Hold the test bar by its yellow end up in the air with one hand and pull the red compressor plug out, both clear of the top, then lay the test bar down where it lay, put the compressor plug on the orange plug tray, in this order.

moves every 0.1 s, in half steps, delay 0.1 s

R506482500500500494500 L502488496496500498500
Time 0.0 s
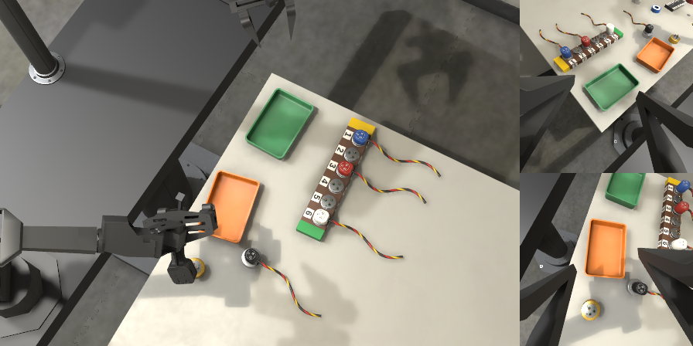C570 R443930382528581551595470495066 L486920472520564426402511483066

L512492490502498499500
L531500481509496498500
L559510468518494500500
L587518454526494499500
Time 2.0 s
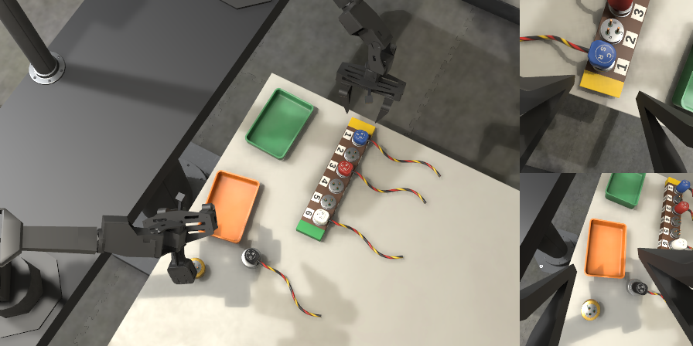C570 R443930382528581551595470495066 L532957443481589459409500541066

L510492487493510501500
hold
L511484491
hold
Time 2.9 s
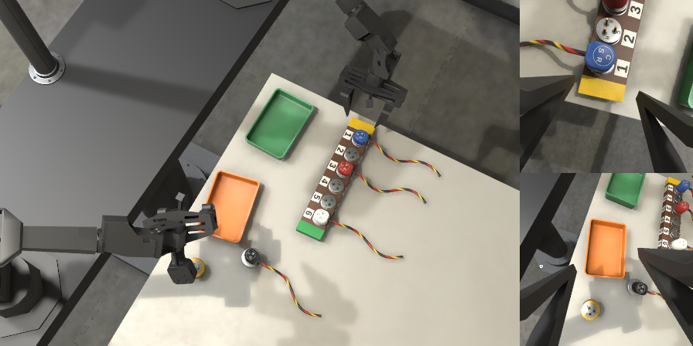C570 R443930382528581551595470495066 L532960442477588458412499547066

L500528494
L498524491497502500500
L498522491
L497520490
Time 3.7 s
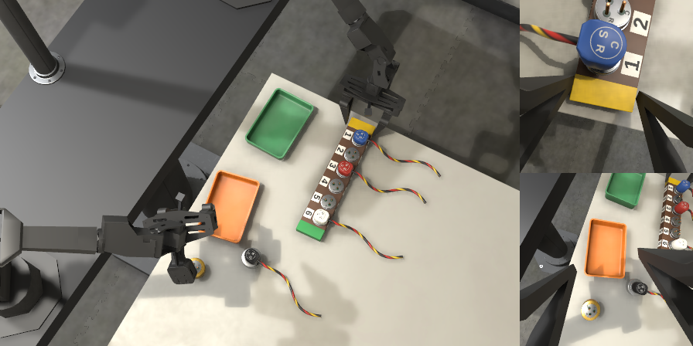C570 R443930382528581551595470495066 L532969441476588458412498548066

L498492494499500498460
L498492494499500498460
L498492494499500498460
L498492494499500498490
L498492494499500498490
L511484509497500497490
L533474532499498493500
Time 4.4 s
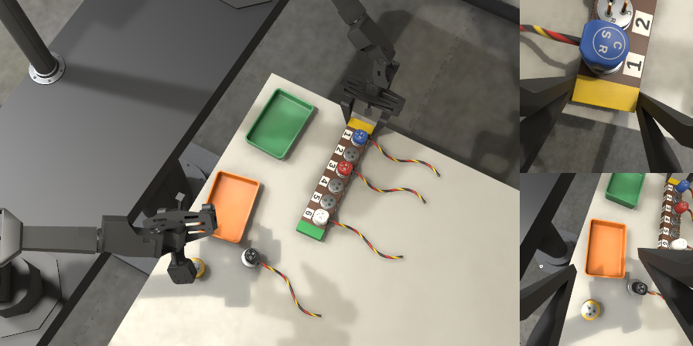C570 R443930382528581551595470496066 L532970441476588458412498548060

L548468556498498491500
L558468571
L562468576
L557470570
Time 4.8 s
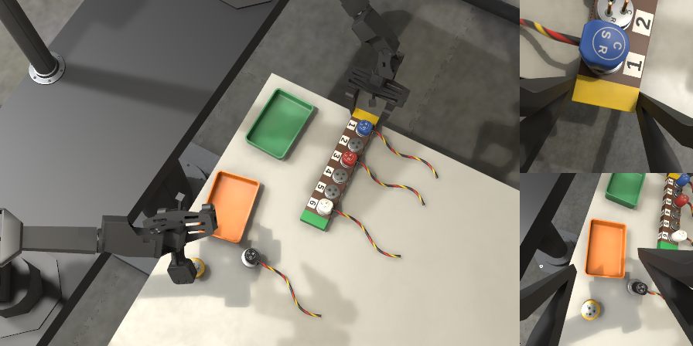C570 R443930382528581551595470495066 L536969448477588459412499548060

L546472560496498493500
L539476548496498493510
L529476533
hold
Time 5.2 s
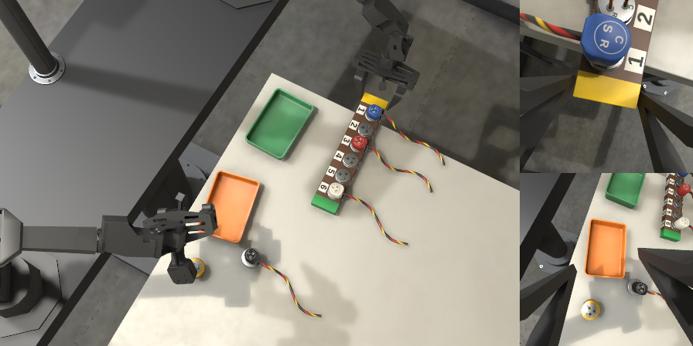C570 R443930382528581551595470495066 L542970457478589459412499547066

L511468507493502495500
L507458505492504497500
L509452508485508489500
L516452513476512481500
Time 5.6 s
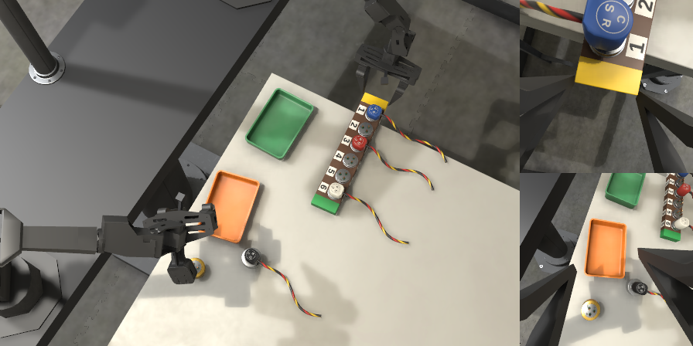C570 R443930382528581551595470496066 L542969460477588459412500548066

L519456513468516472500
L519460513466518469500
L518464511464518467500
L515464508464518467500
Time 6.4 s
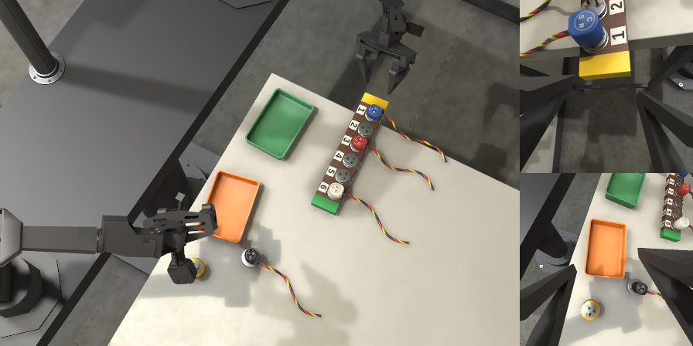C570 R443930382528581551595470495066 L544965464487575436432540561066

L505490506467518473500
L502492506467518473500
L501492507466518476500
L501488507465520475500
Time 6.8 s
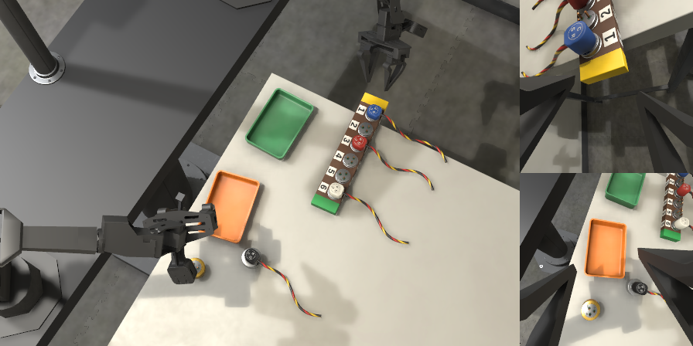C570 R443930382528581551595470496066 L544965465489565425448561560066

L502488506465520475500
L502488506465520472500
L504486505465520472500
L507484505464520470500
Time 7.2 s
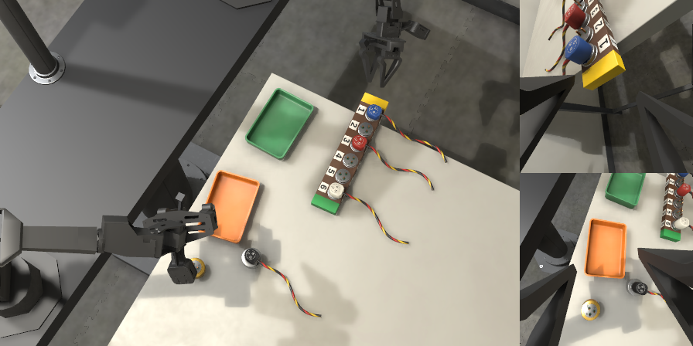C570 R443930382528581551595470496066 L544964466488552415466578553066

L508482506464520470500
L507482508464520470500
L504482507464522470500
L499484508464522467500
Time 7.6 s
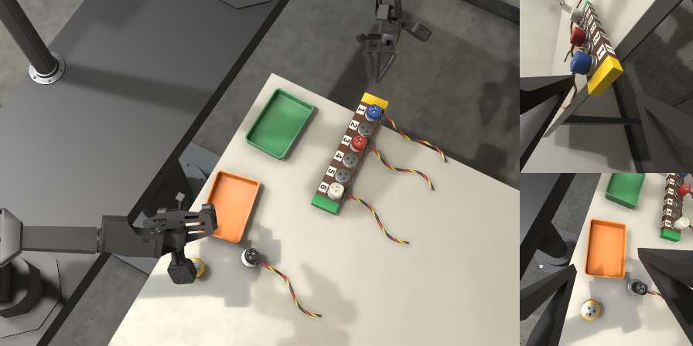C570 R443930382528581551595470496066 L543963467483538409485590540066

L497486508467520470500
L499488508472518474500
L502488506480512483500
hold
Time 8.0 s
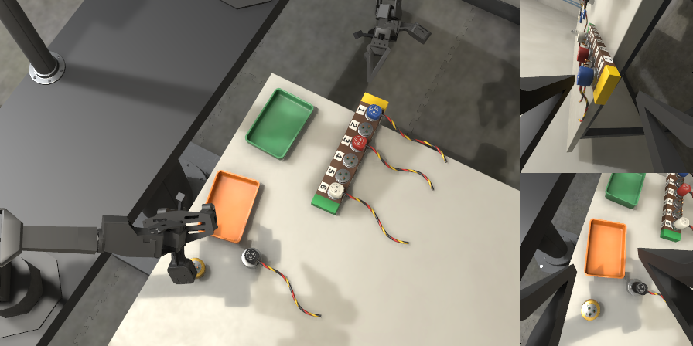C570 R443930382528581551595470496066 L541963469477525406503597526066

L508488501492502494500
hold
hold
L509494489490498495500
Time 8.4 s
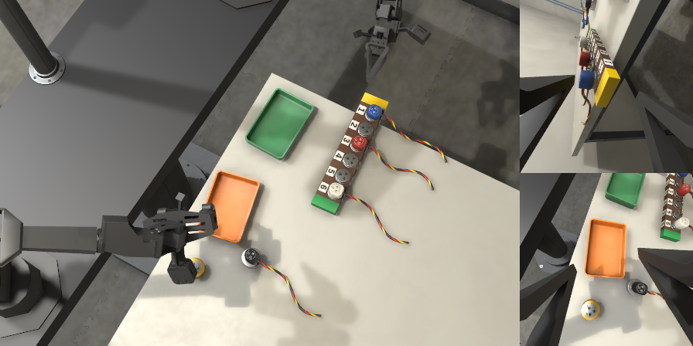C570 R443930382528581551595470496066 L540963469475523406505597523066

L505500475482496497500
L499506456470496499500
L492508441459496501500
L489506435459496501500
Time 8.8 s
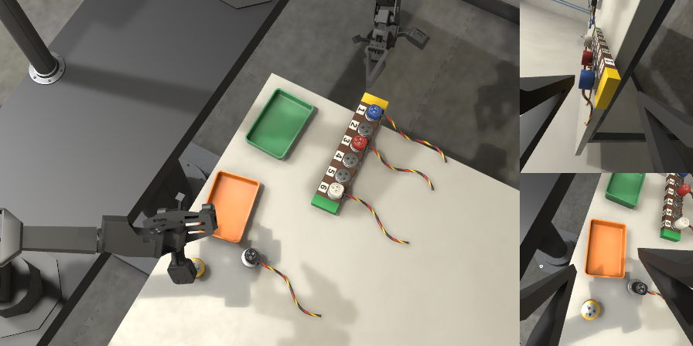C570 R443930382528581551595470496066 L540965466477514404504599514066

L491502434464496501500
L495498439476496500500
L497494444486498499500
L500492457
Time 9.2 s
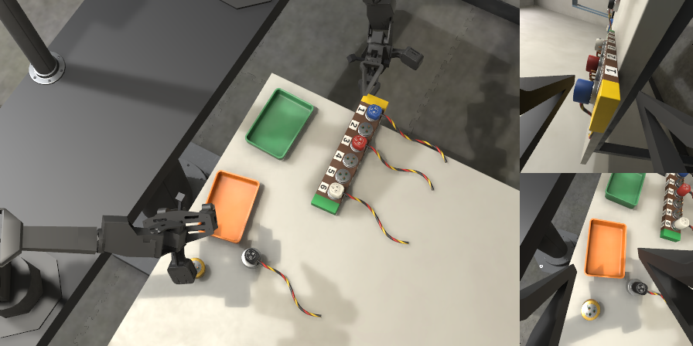C570 R443930382528581551595470496066 L538968456479498402501600498066

hold
L507488486497500497460
L509488492497498497460
L508488493497498497460
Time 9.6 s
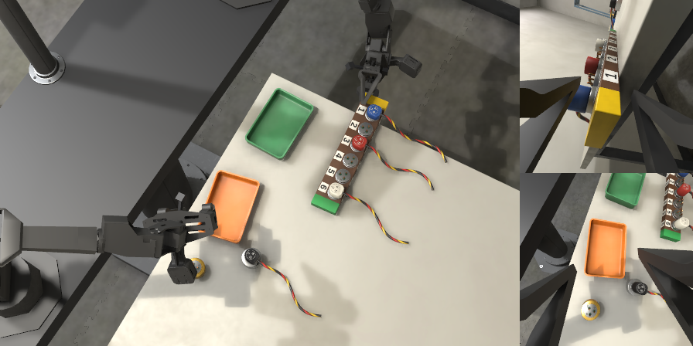C570 R443930382528581551595470496066 L537968453479497402501600496039

L508488493497500497473
hold
hold
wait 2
R507474502505506490482 L510456494492498497500
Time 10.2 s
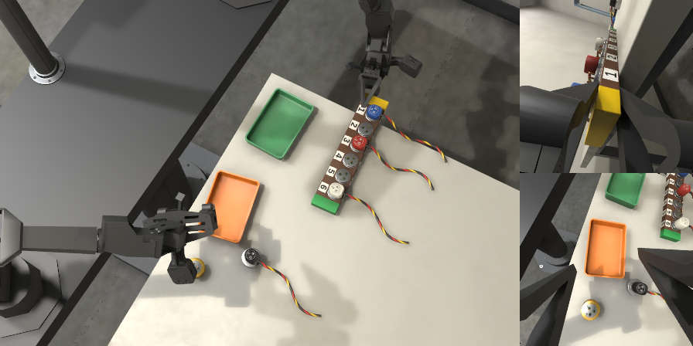C570 R443930382528581551595470496066 L537968453480497402501600496018

R510466502510512484500 L515426493489494496500
R511458507516520479500 L513400491486494496500
R513450510519526473500 L508374488485494495500
R516446513522530471500 L491360484485494495500
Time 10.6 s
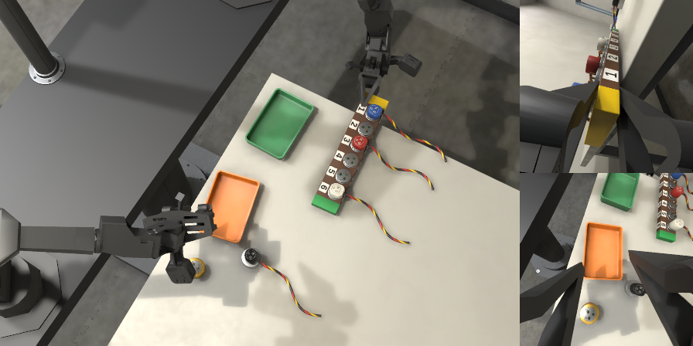C570 R444929383533578553594467490048 L537965453481496402499600496018

R518444511521534469500 L475354480485492495500
R517444514522536471500 L456350470483492496500
R516444515522538471500 L441354461482492494500
R517444514521538472500 L427362455482492494500
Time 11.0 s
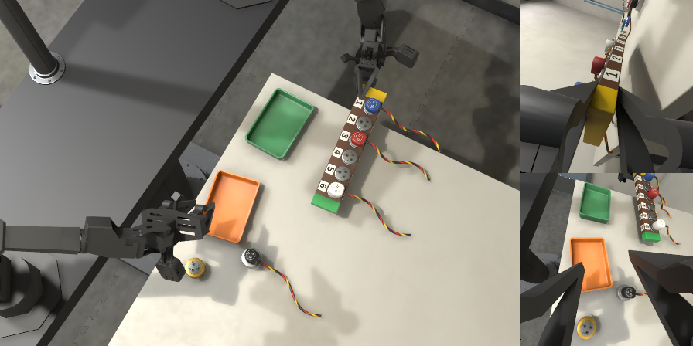C570 R447924384553567552585457470048 L534951451485493401499600493019

R517446514519540473500 L417372450482494494500
R519446513519542476500 L409382446480492496500
R519444513520544477500 L404390443480492496500
R522438513519544479500 L401396440480492496500
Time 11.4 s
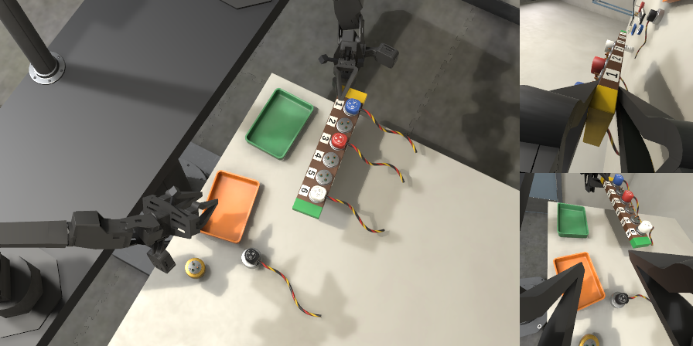C570 R450919385571554545570451448048 L521937444488490401498599490019

R527436513520546480500 L398402440480494496500
R529450515517546486500 L398408440480494496500
R531462515516546491500 L397414438480494496500
R531466515515546495500 L399416437479494497500
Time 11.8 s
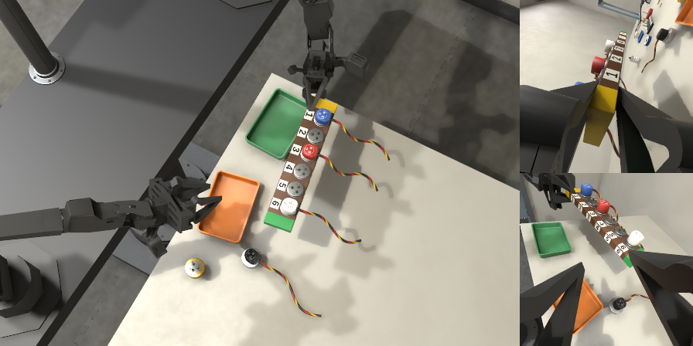C570 R454914387584545530551452429048 L504930434491487401498599487019

R529470515514546501500 L401418437476494497500
R524468516515546503500 L411434442480496498500
R521466516516546507500 L425448449483496499500
R521468516518546508500 L443452454
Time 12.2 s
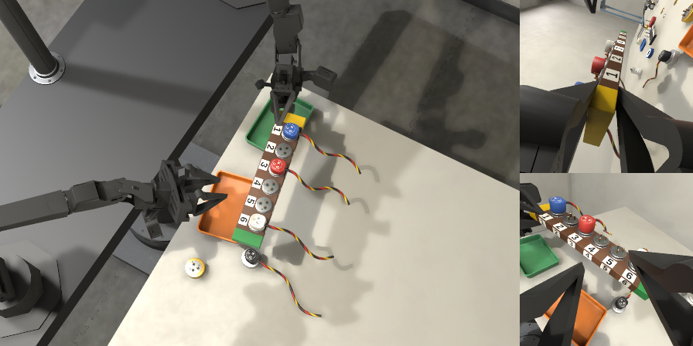C570 R458911388589544510531457415048 L487927425493485401498599485019

R521468516518544511500 L460456463
R521470516519542513500 L478456471
R520472517519540516500 L492454481
R520474517520540517500
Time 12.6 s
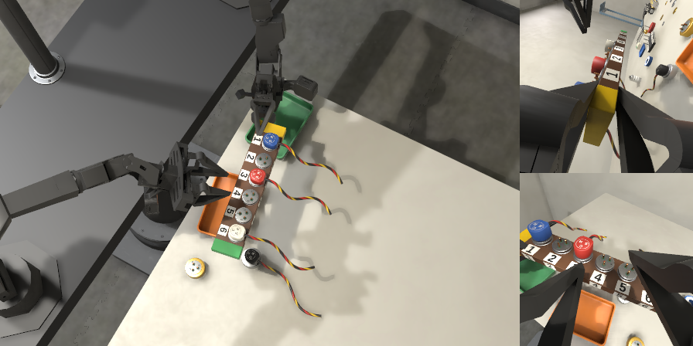C570 R461910389586551492511466407048 L478927420494485401498599485019

R518476518521538519500
R517476517523536520500
R519478513524536522500
R519478513525534523500
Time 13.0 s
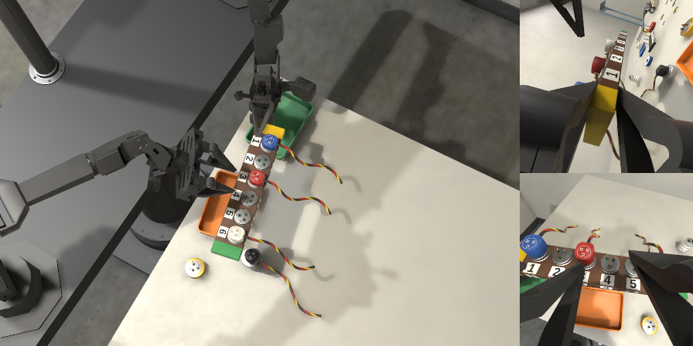C570 R464909391576562479493476403048 L478927420494485401498599485019

R519478513526532525500
R520478512528530526500
R522480507531528526500
R519480507531524526500
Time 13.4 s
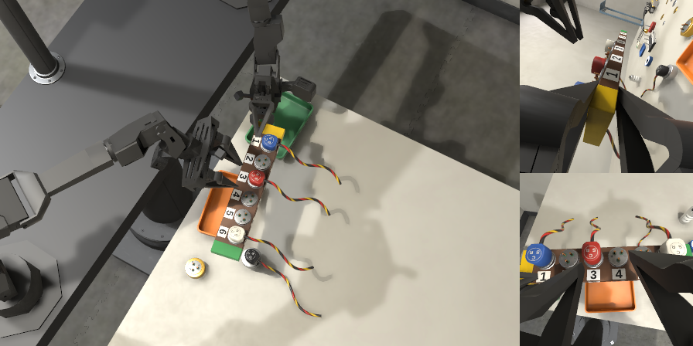C570 R466909394561576476479486403048 L478927420494485401498599485019

R518480508529518525500
R515480508525514520500
R512480505521510516500
R508480503
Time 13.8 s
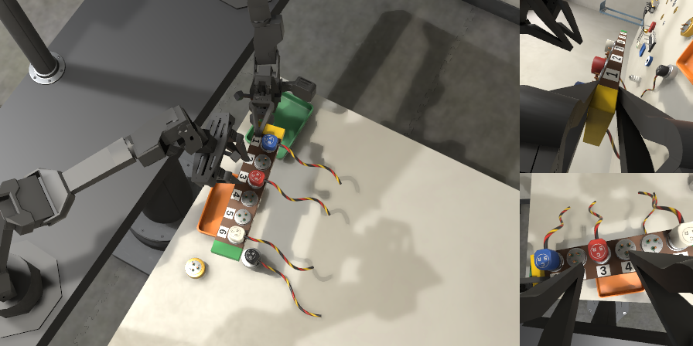C570 R468909395545588482469496405048 L478927420494485401498599485019

R507478499
hold
hold
R514488498505504496500
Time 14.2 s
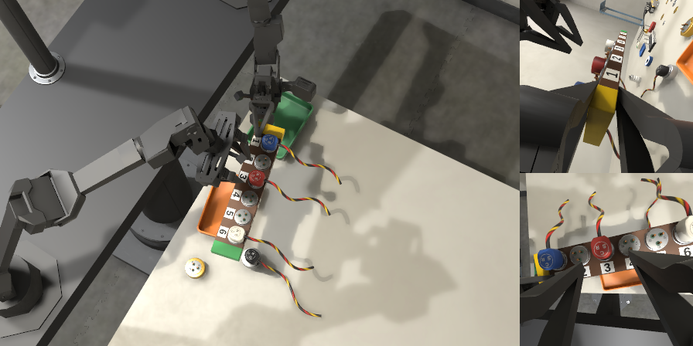C570 R469910396539591485467499406048 L478927420494485401498599485019

R523502499505506496500
R530524498504508499500
R529540497504508499500
R526540494503508497500
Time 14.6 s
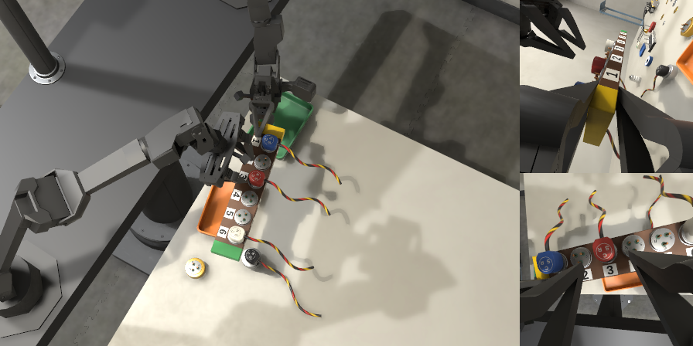C570 R471913397538591485465499406048 L478927420494485401498599485019

R521532490
R515528490
R512522490500502497500
R511510491
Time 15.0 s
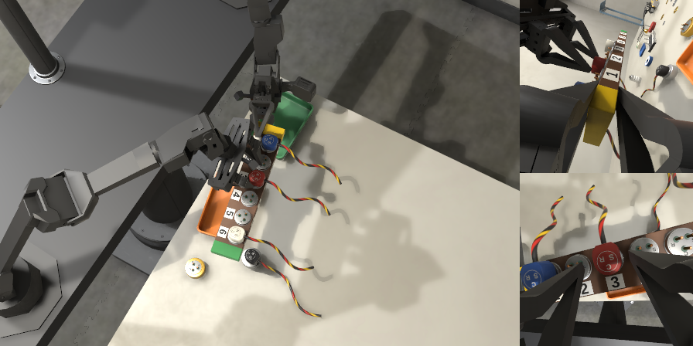C570 R474921397537592485463500407048 L478927420494485401498599485019

R506500492
hold
hold
hold
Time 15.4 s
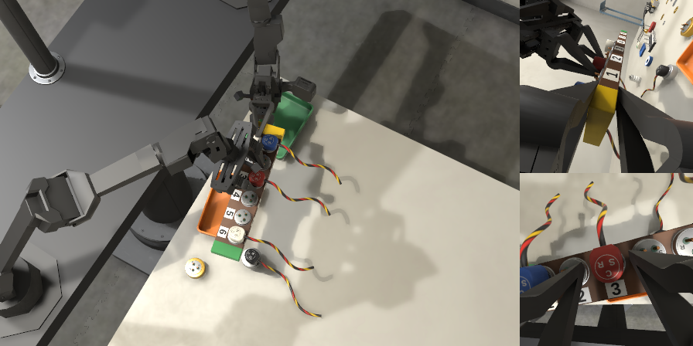C570 R474924396537592485463499407048 L478927420494485401498599485019

R505486493500502497460
R505486493500502497460
R505486493502502496460
hold
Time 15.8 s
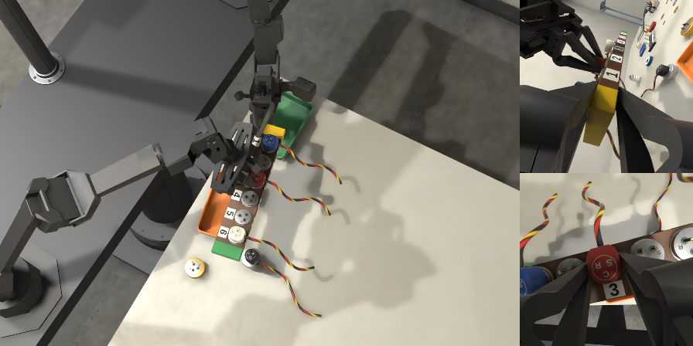C570 R474924396536592484463499407027 L478927420495485401498599485019

hold
R503482497
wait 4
R507460499499500493500 L495446494489502496500
R513438502495500491500 L490442498495504497500
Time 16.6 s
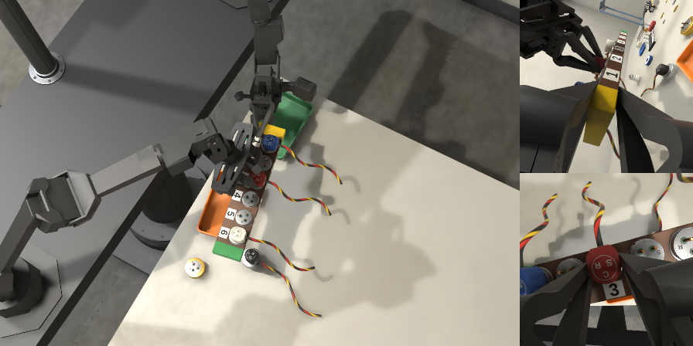C570 R475924396537592484463499407027 L479928420495485401498599485019

R515416503492498488500 L489444499500504494500
R517400504490498485500 L487450500505506493500
R514402504491498484500 L483466502508506493500
R510406502496500483500 L480478501509508495500
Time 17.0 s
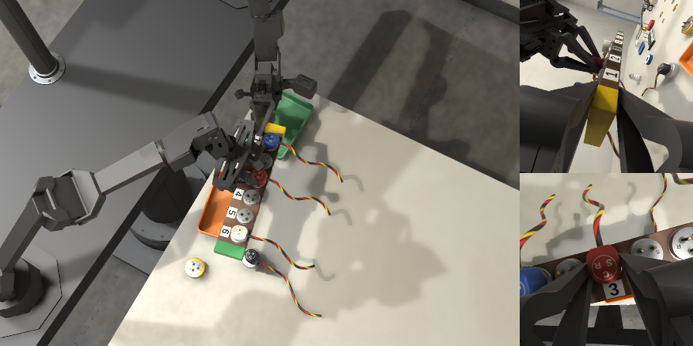C570 R476920396536591480464494407027 L479924419494488401499599488019

R507412502 L479486503507508496500
R507416502502502480500 L479492503
L477498501505506496500
hold
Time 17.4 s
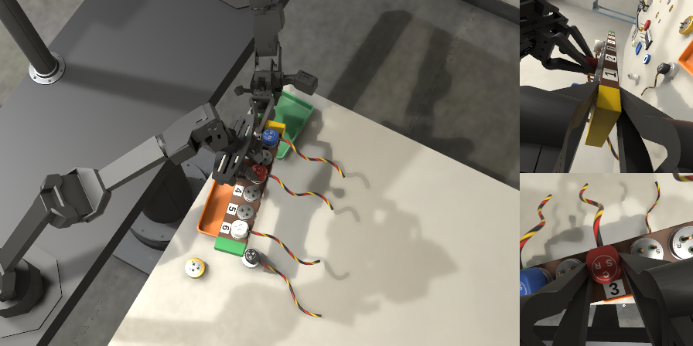C570 R476916396536591477464491407027 L479922420493492401501600492018

R510430499504500480500
hold
hold
hold
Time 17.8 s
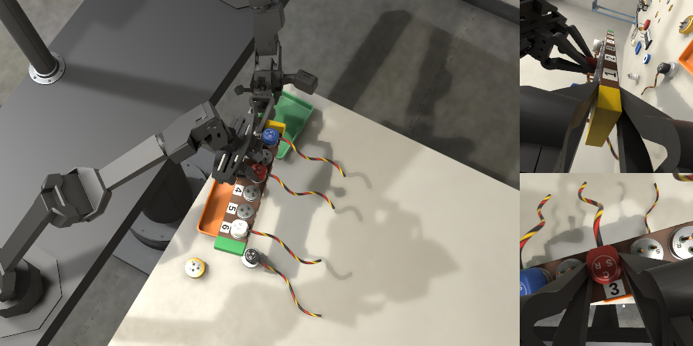C570 R476916396536590476464490407027 L479921420493492401501600492018

L474520488490506503500
L472530482481506506500
L474518491491506502500
R507430502 L475494508513506494500
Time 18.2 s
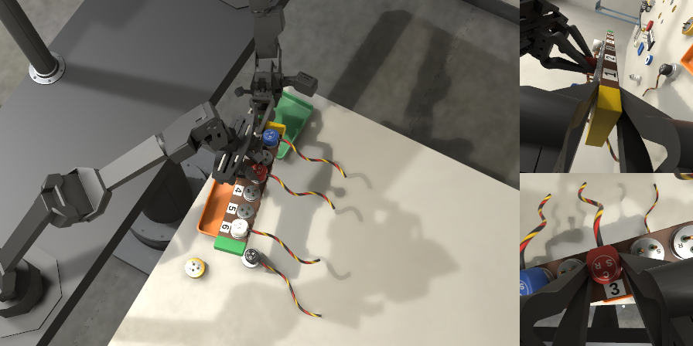C570 R476916396536590476464490407027 L479923419494488401499599488018

L479474513530508485500
L481466511533508483500
L478496505518506490500
L472528498496506501500
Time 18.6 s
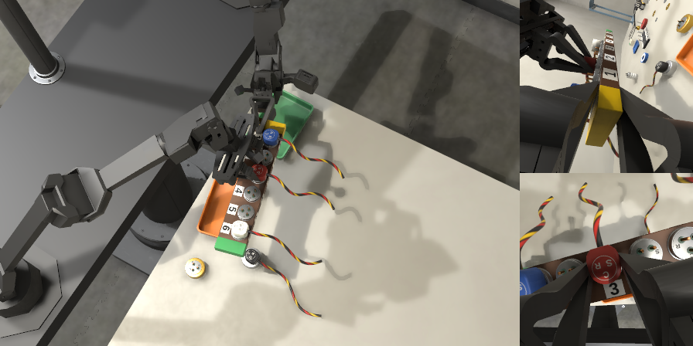C570 R476916396536590476464490407027 L479921420493497400503600497018

L470540486477506510500
L470536483469506513500
L472512492488506505500
L475486505509506495500
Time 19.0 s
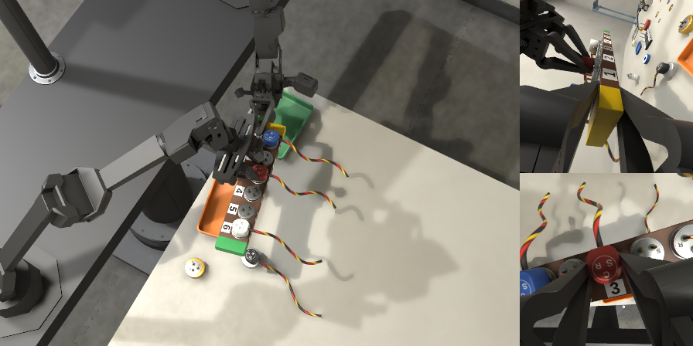C570 R476916396536590476464490407027 L479924419493489401500599489018

L479464510528506487500
L482458510531506484500
L477488504515508490500
L472522498494506500500
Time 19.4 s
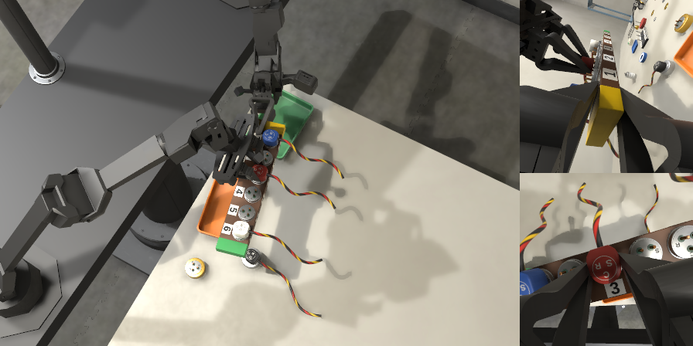C570 R476916396536590476464490407027 L479922419493498400502600498018

L470532489474506509500
L469530485468506512500
L472508495485506505500
L478484505509508495500
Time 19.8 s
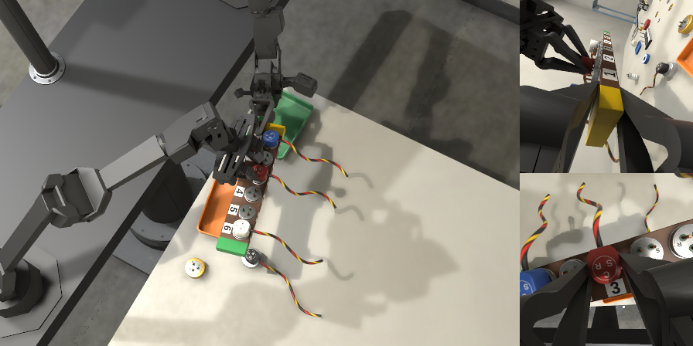C570 R476916396536590476464490407027 L479924419494489401500599489018

L481464508527508485500
L484458509530508482500
L478486505515506490500
L473520499493506501500
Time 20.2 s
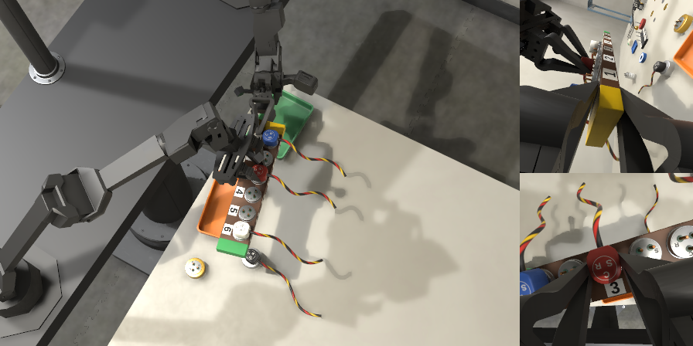C570 R476916396536590476464490407027 L479922419493498400503600498018

L471532491474504509500
L470532483466504513500
L470522483474506509500
hold
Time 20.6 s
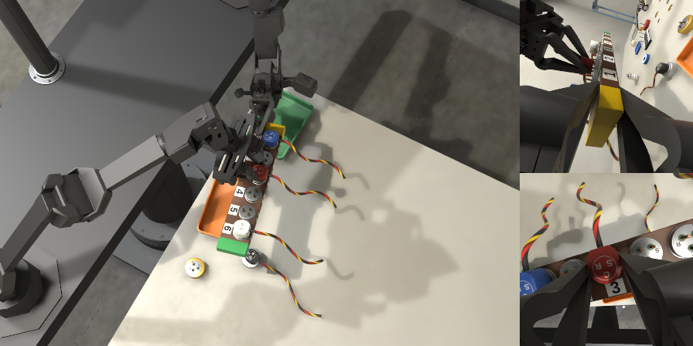C570 R476916396536590476464490407027 L479924419494489401500599489018

L474504491493506501500
hold
L474500494
hold
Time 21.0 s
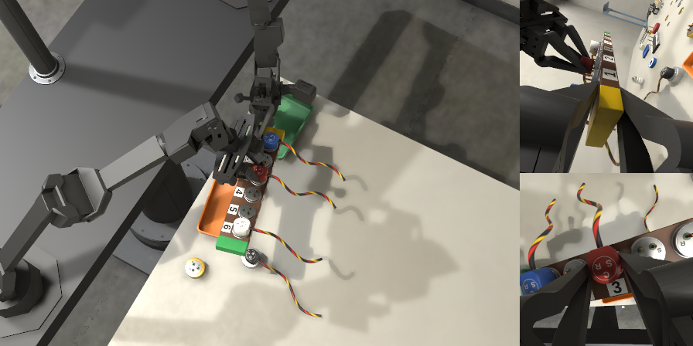C570 R476916396536590476464490407027 L478926418494482402497598482018

hold
L476490500507508496500
L479474510521508490500
L480460514532508485500
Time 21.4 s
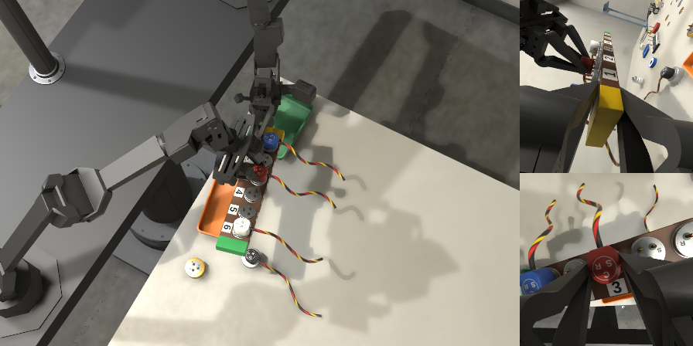C570 R476916396536590476464490407027 L478926418494484402497599484018

L483450514536506480500
L480470507522506486500
L474506501502506496500
L471526491480506507500
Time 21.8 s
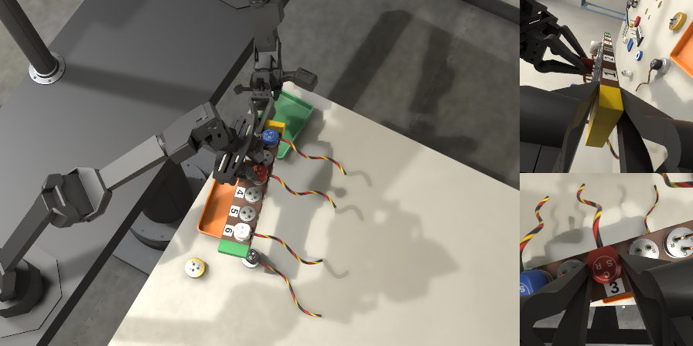C570 R476916396536590476464490407027 L479922420493501400504600501018

L470530483466506513500
L470524483468506512500
L471514485
hold
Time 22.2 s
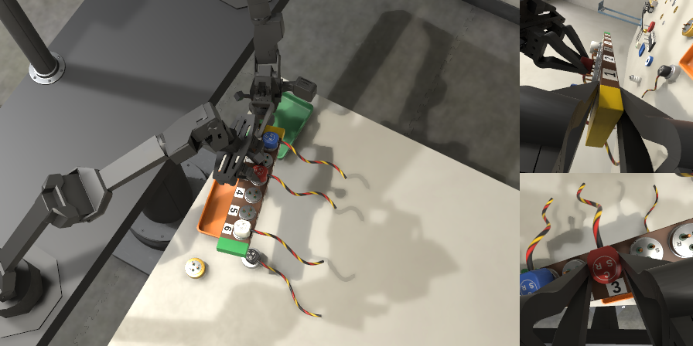C570 R476916396536590476464490407027 L478925418494485401498599485018

hold
hold
L474498494499506498500
L473494497503506497500
L474486504515508493500
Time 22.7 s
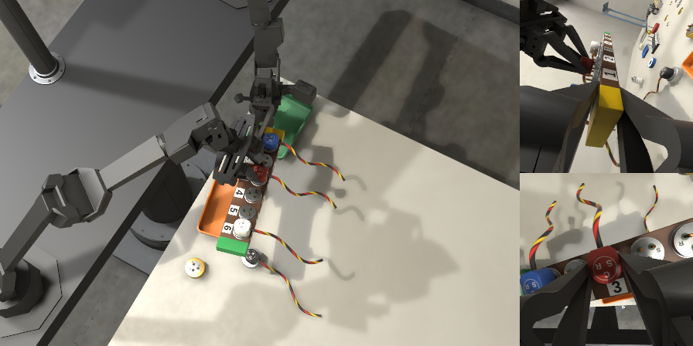C570 R476916396536590476464490407027 L478926418494483402497598483018

L477474510528508487500
L479462513535508483500
L478466511531508484500
L474500506512508492500
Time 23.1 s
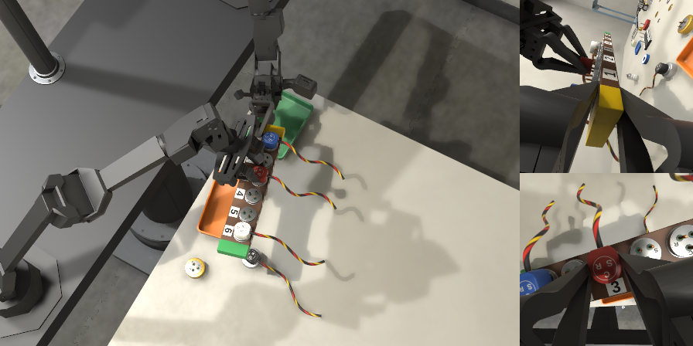C570 R476916395536590476464490407027 L479924419493494400501600494018

L470528502491506502500
L469538492472506511500
L469536485468506512500
L470522486475506508500
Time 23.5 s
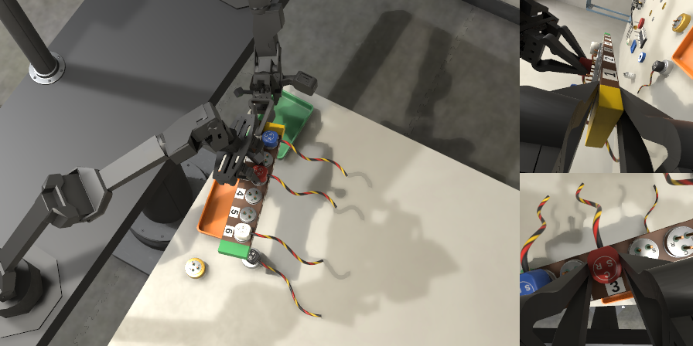C570 R476916396536590476464490407027 L478925419493494400502600494018

hold
hold
hold
hold
